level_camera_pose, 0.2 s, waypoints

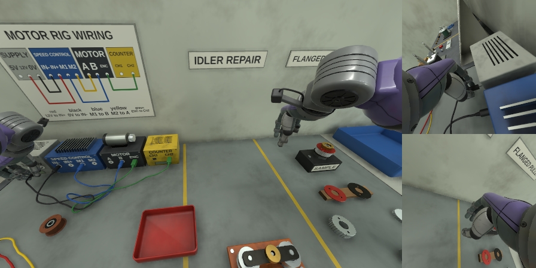R 238 252 322, 0 100 0, 33 0 94, 26, tips 15 26 124, 23 67 125, 6 67 125, -10 40 66. L -588 394 297, -1 100 8, 96 -1 28, 6, tips 14 -35 124, 24 -58 126, 6 -55 125, -10 -43 56. Base. Camera 445, 0 59 80, 100 0 0
R560563330500600500533500594026t500500500i500500500m500500500r500500500 L353598324499600508596499528006t500500500i500500500m500500500r500500500 B500500500

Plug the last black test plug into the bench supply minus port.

Rm500501500 L353598325499600509596499527000t502490497i499505498m500504498
